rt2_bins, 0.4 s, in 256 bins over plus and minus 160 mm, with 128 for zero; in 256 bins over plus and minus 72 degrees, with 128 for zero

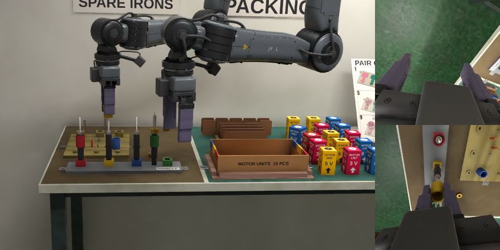R 469 -89 174, 0 0 -100, -1 -100 0, 23. L 383 253 205, 0 0 -100, 0 -100 0, 94. Base. Camera 736 1310 528, -32 -91 -27, -94 33 3

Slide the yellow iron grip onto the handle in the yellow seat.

0 127 128 94 128 128 128 255 128 128 128 128 128 128 0 128 128 128
